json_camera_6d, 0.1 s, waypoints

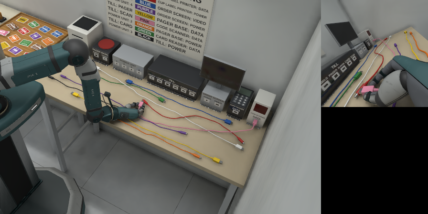R -97 -6 1590, 45 -35 82, 86 41 -29, 6, tips 15 30 125, 16 59 126, 7 44 68. Base. Camera 2039, 6 -67 -74
{"arm": {"position": [-0.097, -0.006, 1.590], "rotation": [0.234, -0.842, -0.486, 0.864, 0.409, -0.293], "gripper": 0.006, "thumb": [0.015, 0.030, 0.125], "index": [0.016, 0.059, 0.126], "middle": [0.007, 0.044, 0.068]}, "base": [0.000, 0.000, 0.000]}

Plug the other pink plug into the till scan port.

{"arm": {"position": [-0.096, -0.005, 1.590], "rotation": [0.232, -0.842, -0.487, 0.863, 0.409, -0.297], "gripper": 0.000, "thumb": [0.016, 0.035, 0.124], "index": [0.016, 0.053, 0.125], "middle": [0.007, 0.044, 0.068]}, "base": [-0.001, 0.000, 0.000]}
